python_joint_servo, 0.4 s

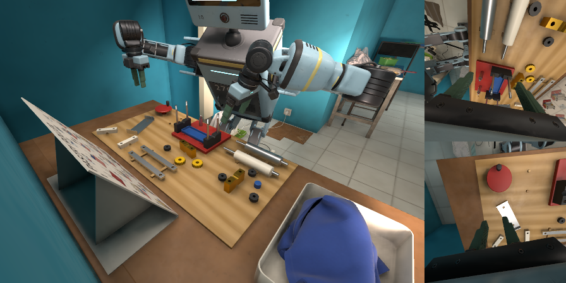R joints 144 71 -84 125 -71 106 -121, 400 -327 181, 0 0 -100, 3 100 0, 32. L joints 136 51 -81 121 -66 84 -28, 424 150 166, -6 -32 -95, 98 -18 0, 92. Torso joints 266. Base. Camera 1002 401 470, -72 -42 -55, -51 86 2
right.servo_j([2.513, 1.242, -1.461, 2.178, -1.237, 1.842, -2.119])
right.gripper.move(0.032)
left.servo_j([2.379, 0.890, -1.421, 2.109, -1.158, 1.472, -0.493])
left.gripper.move(0.092)
torso.move(0.266)
base.move(0.000, 0.000, 0.000)

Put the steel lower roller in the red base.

right.servo_j([2.514, 1.242, -1.460, 2.177, -1.237, 1.844, -2.119])
left.servo_j([2.271, 1.172, -1.456, 2.243, -1.256, 1.483, -0.668])
